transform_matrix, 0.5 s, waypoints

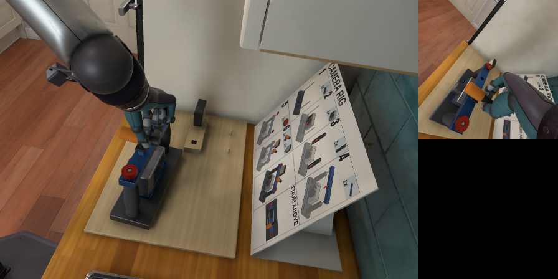R 529 161 196, 16 -4 -99, -7 100 -5, 13, tips 14 32 124, 23 59 126, 6 60 125, -10 43 56, -22 41 51. Camera 753 -267 643, -18 72 -68, 94 33 10
matrix: -0.985 -0.072 0.159 0.529 -0.079 0.996 -0.038 0.161 -0.155 -0.050 -0.987 0.196; gripper: 0.013; thumb: 0.014 0.032 0.124; index: 0.023 0.059 0.126; middle: 0.006 0.060 0.125; ring: -0.010 0.043 0.056; little: -0.022 0.041 0.051

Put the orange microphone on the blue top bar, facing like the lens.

matrix: -0.985 -0.072 0.158 0.528 -0.079 0.996 -0.038 0.161 -0.155 -0.050 -0.987 0.194; gripper: 0.000; thumb: 0.018 0.055 0.116; index: 0.021 0.046 0.121; middle: 0.005 0.051 0.121; ring: -0.010 0.044 0.055; little: -0.021 0.041 0.052
